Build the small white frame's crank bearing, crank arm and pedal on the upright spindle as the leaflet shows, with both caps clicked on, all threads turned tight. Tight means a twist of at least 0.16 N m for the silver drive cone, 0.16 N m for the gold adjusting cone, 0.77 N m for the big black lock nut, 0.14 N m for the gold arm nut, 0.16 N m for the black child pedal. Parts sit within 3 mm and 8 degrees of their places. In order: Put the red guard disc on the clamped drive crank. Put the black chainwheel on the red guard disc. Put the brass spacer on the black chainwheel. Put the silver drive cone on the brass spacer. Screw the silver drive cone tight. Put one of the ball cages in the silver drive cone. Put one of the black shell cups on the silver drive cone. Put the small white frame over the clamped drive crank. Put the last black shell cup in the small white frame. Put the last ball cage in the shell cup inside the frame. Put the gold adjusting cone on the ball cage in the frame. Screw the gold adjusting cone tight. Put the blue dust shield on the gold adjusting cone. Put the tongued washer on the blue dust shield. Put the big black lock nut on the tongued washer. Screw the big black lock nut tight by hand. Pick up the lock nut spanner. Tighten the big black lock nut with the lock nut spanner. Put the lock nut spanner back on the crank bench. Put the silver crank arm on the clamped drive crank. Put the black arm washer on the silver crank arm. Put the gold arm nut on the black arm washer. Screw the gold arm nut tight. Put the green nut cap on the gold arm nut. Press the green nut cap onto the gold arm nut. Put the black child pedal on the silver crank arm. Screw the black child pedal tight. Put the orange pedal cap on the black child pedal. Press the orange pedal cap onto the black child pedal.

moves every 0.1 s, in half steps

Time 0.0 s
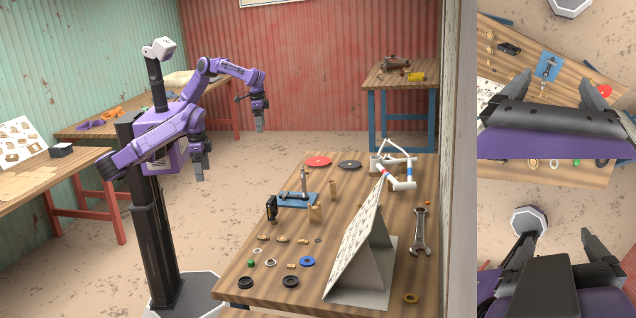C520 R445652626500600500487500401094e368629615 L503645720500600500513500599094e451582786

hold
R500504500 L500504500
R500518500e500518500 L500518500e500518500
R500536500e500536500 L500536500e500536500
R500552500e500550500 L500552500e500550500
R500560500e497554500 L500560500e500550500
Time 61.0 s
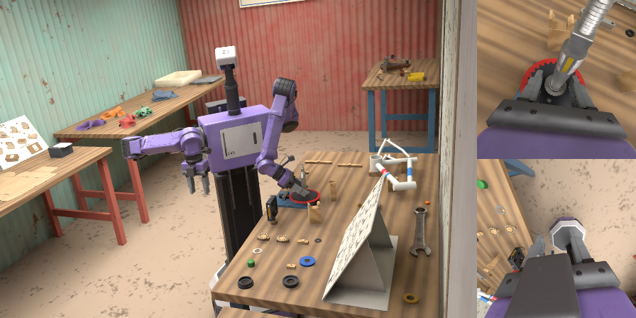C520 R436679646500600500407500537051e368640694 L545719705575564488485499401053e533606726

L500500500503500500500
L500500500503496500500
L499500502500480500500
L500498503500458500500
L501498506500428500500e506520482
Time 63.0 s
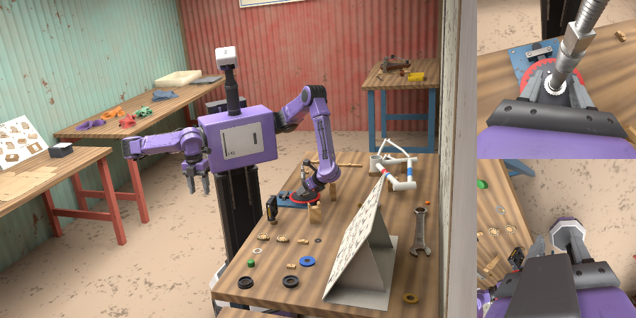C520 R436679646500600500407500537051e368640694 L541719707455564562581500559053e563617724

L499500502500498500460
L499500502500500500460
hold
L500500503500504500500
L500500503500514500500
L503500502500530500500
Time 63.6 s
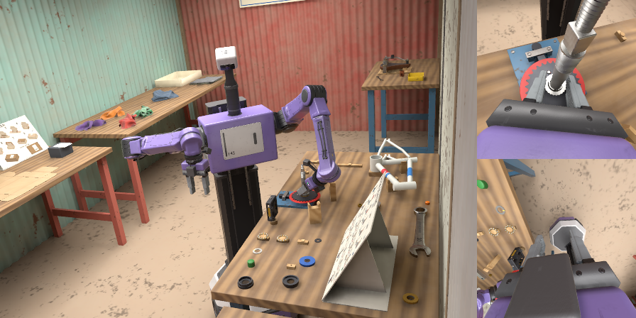C520 R436679646500600500407500537051e368640694 L541719707456564563582500557040e563617723

L505500504500558500500
L506500505500584500500
L508500503500602500500
L508500503500608500500
L509500502500610500500
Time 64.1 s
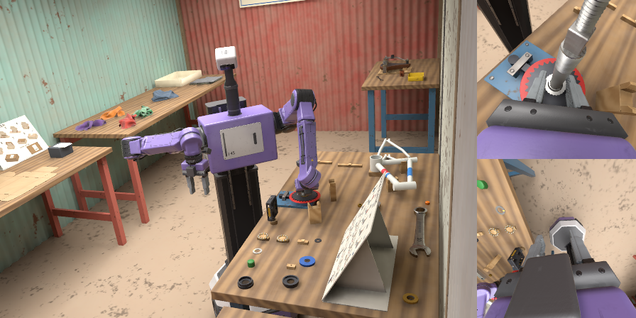C520 R436679646500600500407500537051e368640694 L543719707503565576600500496040e549618718

L510500500500610500500e432484501
L508500499500612500500e441478508
L508500496500612500500
L508500496501610498500
L506500495501610498500e467468527
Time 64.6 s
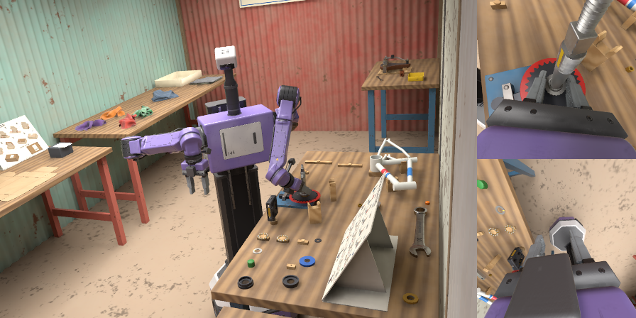C520 R436679647500600500407500537051e368640694 L544719706562565544559499419040e534613720

L505500494501608498500e481468528
L505500494502600501500
L502500497502578501500
L501500498503552500500
L501500498503528500500
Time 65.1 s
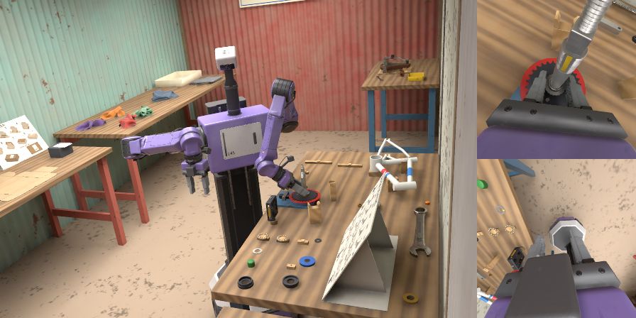C520 R436679647500600500407500537051e368640694 L545719705576564493491499400040e531606726

hold
L502500501
hold
hold
L502500501501500498513
hold
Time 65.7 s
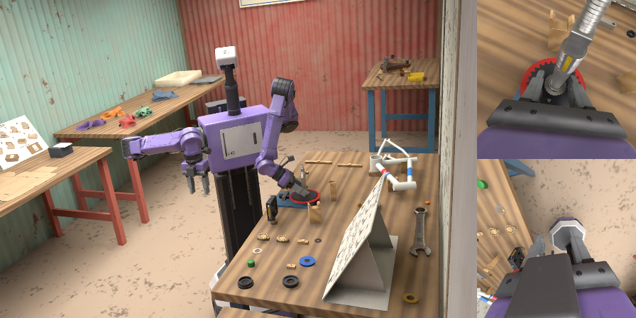C520 R436679646500600500407500537051e368640694 L545719705576564489486500401053e531606726

hold
hold
L500500500502488501500
L500500503502470501500
L501498506500442500500e508516483
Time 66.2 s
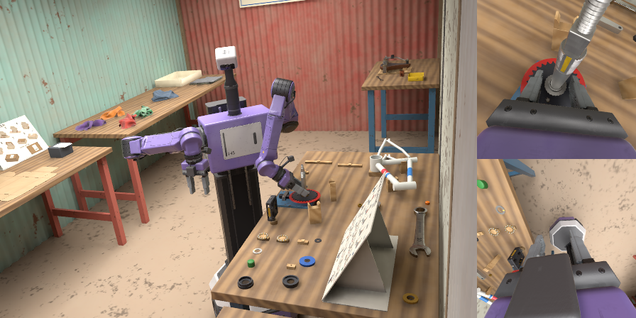C520 R436679647500600500407500537051e368640694 L545719705576565499498500400053e531607725

L500498507500414500500
L500498507500392500500e517532471
L497500508500382500500
L494502508500378500500e540538470
L491502508500376500500e555534477
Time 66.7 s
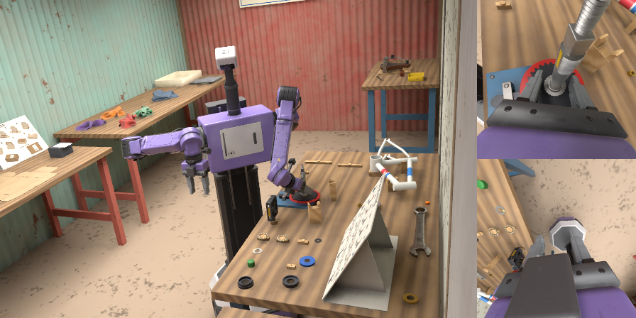C520 R436679646500600500407500537051e368640694 L544719707555564553569500428053e535614719

L491500506499376502500e568530484
L492500504499376502500e576520496
L490500503502382501500e581512506
L490500500502390501500
L491500498500406500500
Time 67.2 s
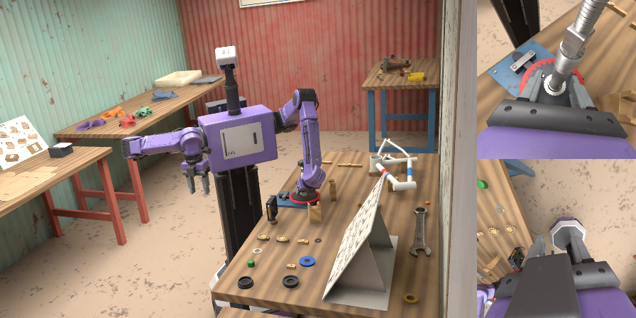C520 R436679646500600500407500537051e368640694 L542719707481564574597500524053e552618718

L494500498500422500500
L496500499500442500500
L497500500500458500500
L497500500500472500500
L498500499
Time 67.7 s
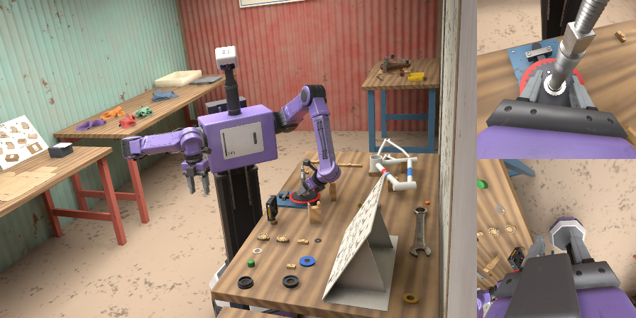C520 R436679646500600500407500537051e368640694 L541719707454564561580500560053e562616723

L500500500499496502460
L500500500499500502460
L502500501500500500460
hold
L502500501500508500500
L502500501500522500500
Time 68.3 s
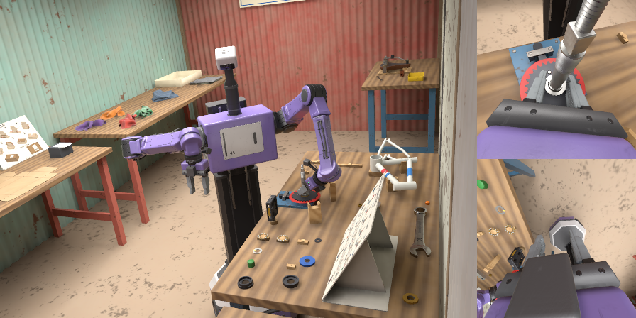C520 R436679646500600500407500537051e368640694 L541719707454564561580500560040e563616724

L503500502500546500500
L505500504500572500500
L508500503500594500500
L508500503500606500500
L509500502500610500500
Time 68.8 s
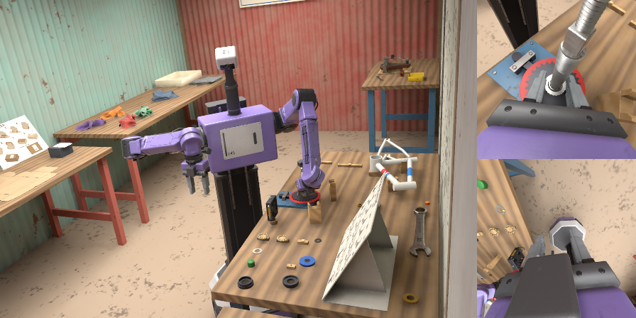C520 R436679646500600500407500537051e368640694 L542719707489565576599500514040e550618718

L510500500500610500500
L508500499500610500500e434482507
L510500497500610500500
L508500496500610500500e457472520
L508500496501610498500e485474519
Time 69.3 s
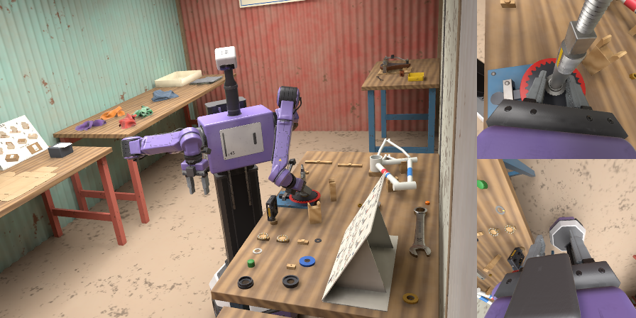C520 R436679646500600500407500537051e368640694 L544719707553565555572500431040e535613720

L506500495501610498500e500474520
L505500494502610501500e503472522
L503500492502608501500e501470526
L500500493502606501500e506472525
L499500494503590500500
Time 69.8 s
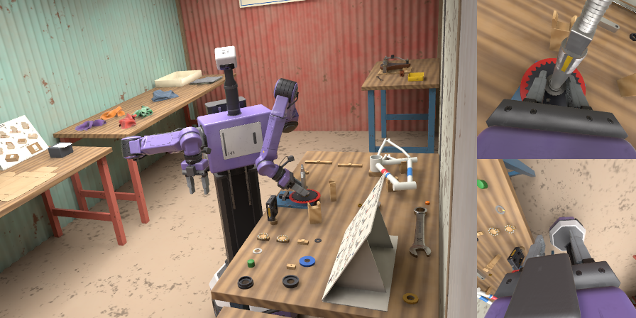C520 R436679647500600500407500537051e368640694 L545719705576564492491499400040e535607725

L500500497503566500500
L500500500503538500500
L500500500
hold
hold
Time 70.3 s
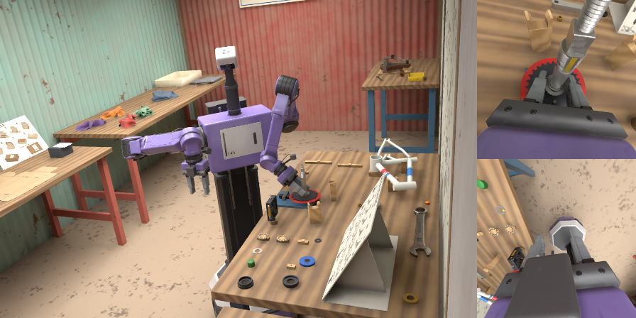C520 R436679646500600500407500537051e368640694 L544719704567565463452500412040e535605727

L502500501500500500513
hold
hold
hold
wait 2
L500500500500496500500
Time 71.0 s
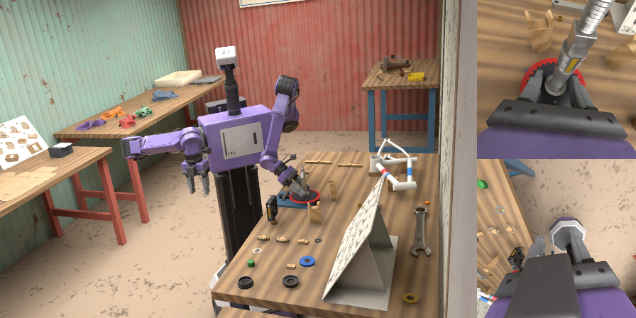C520 R436679646500600500407500537051e368640694 L545719704567564463452500412053e536604727

L499500502500480500500
L500500503500458500500e496510492
L504498505500428500500
L502498507500402500500e495524476
L500500510500386500500
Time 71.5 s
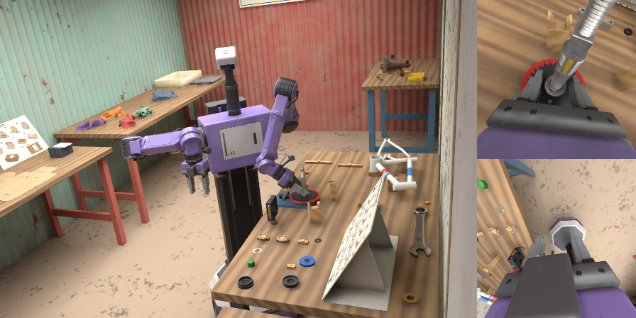C520 R436679647500600500407500537051e368640694 L545719705575564486482499402053e534607725

L497502510502378501500e509536469
L496502512502376501500e520538470
L493500510502376501500e536538472
L493500510500376500500e545534477
L492500507500378500500e557528485
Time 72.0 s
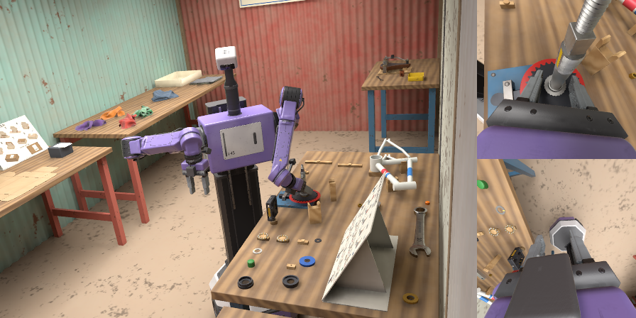C520 R436679646500600500407500537051e368640694 L544719707548564560578500438053e539615718

L492500504500386500500e563522493
L492500501500396503500
L492500501499414502500
L494502501500432500500
L494500501500450500500
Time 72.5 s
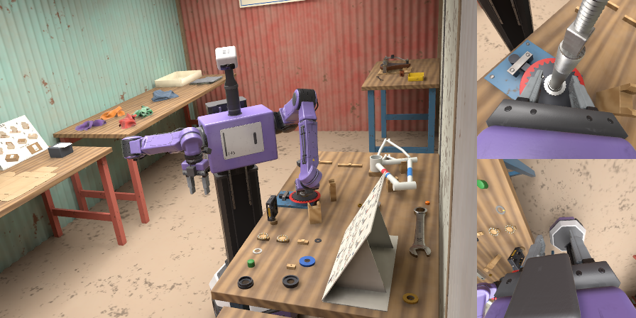C520 R436679646500600500407500537051e368640694 L542719707491565576599500512053e553618718

L497500500500464500500
L497500500500480500500
L500500500500492500460
L500500500500498500460
L500500500500500500460
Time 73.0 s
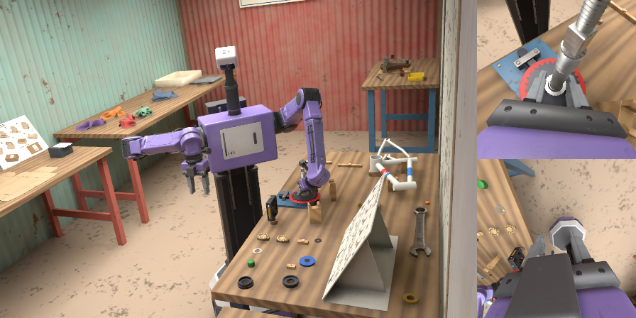C520 R436679646500600500407500537051e368640694 L542719707478565573596500528040e557618720

hold
L502500501500504500500
L502500501500514500500
L504500501500530500500
L506500502500558500500
L507500500500584500500
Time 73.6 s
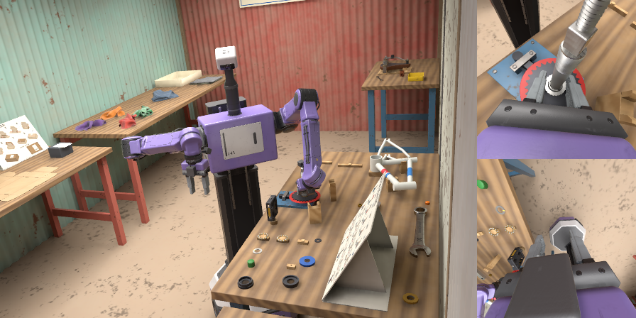C520 R436679646500600500407500537051e368640694 L542719707488565575599500516040e553618718

L508500499500602500500
L508500499500608500500e434486500
L510500497500608500500
L508500496500608500500
L506500495500610500500e457470520
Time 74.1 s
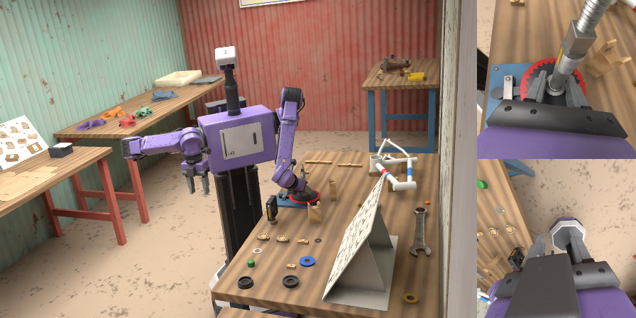C520 R436679646500600500407500537051e368640694 L544719707547565560579500438040e538615719

L505500494501610498500e470470523
L505500494501610498500e481468525
L503500492503608500500e487468527
L500500493502606501500e495468529
L500500493502598501500
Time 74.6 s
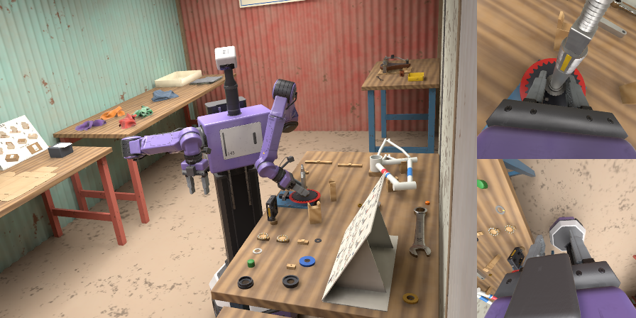C520 R436679647500600500407500537051e368640694 L545719705576564493492499400040e533607725

L498500496503576500500
L498500499503552500500e509488512
L500500500503526500500
hold
hold
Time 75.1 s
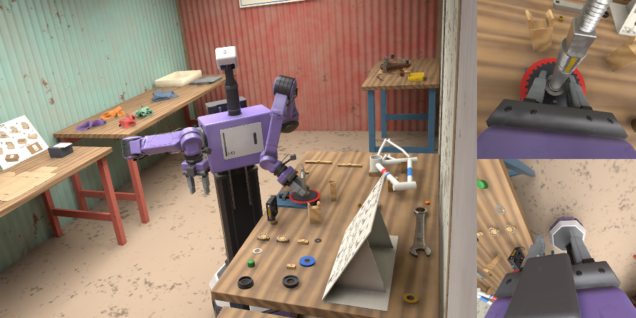C520 R436679646500600500407500537051e368640694 L545719704567564464453500412040e534604728

hold
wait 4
L500500503500500500513
hold
hold
hold
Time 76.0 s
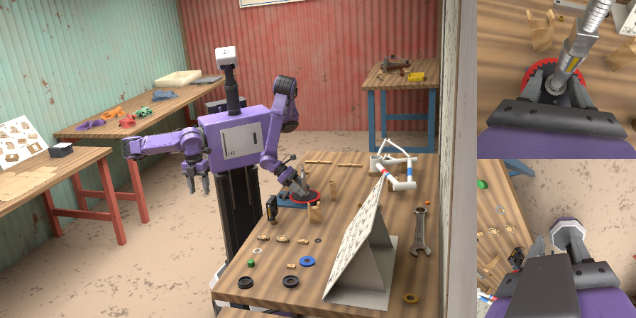C520 R436679646500600500407500537051e368640694 L545719704567564464453499412053e534604728

L502500501501490498500
L502500501501470498500
L503498502500442500500
L502498504500414500500e497520480
L501498508500392500500
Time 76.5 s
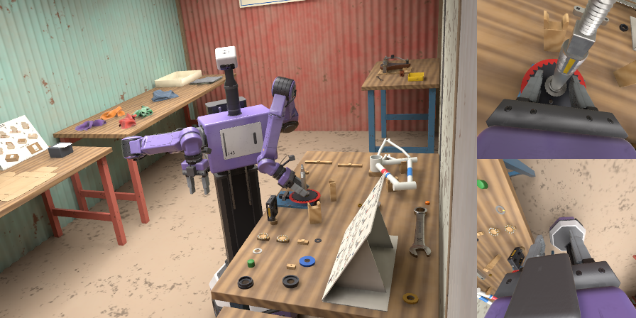C520 R436679647500600500407500537051e368640694 L545719705576564487484500401053e532606726

L499500512502380501500e510536467
L497500510500376500500e520536467
L494500511499376502500e533538470
L493502510499376502500e542536474
L491502508499376502500e553532480
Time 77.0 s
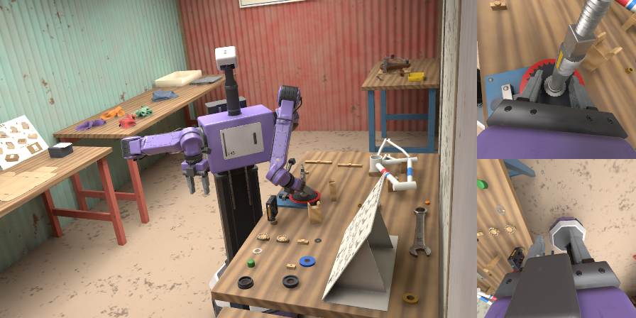C520 R436679646500600500407500537051e368640694 L544719707552565556573499432053e537614719

L491500506502382501500e563526487
L492500504502390501500e568518497
L493500502502406501500e565512504
L494500501500422500500
L493500500500442500500
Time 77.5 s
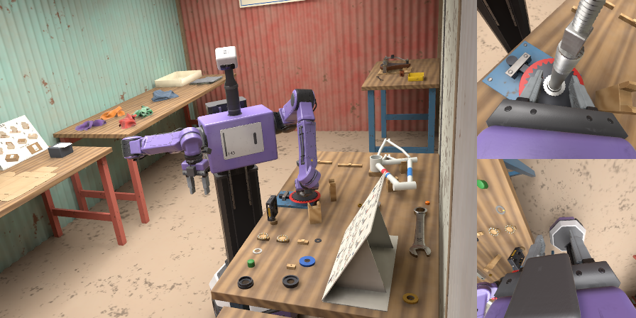C520 R436679646500600500407500537051e368640694 L543719708493564576600500509053e551618718

L496500499500458500500
L497502500500472500500
hold
L500500500500496500460
L500498500500500500460
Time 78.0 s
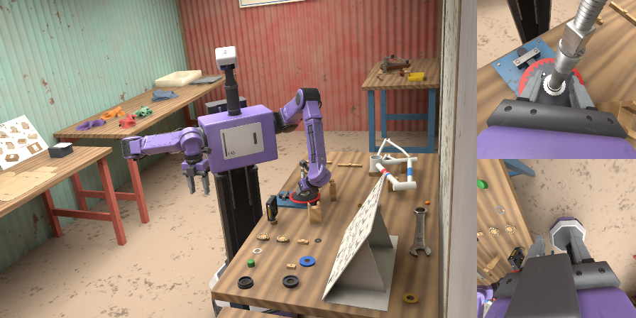C520 R436679646500600500407500537051e368640694 L542719707477564573595500530051e556618720

L500500500500500500460
L502500501500500500490
L503500502500508500490
L503500502500522500490
L506500502500546500500
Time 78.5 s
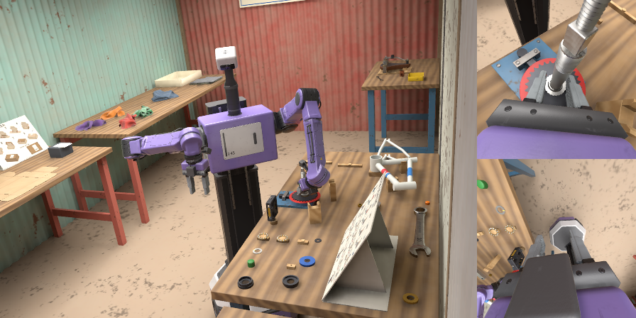C520 R436679646500600500407500537051e368640694 L542719707480565574597500525040e555618719

L508500503500572500500
L509500502500594500500
L510500500500606500500
L510500500500610500500e436482504
L510500497500610500500e445476513
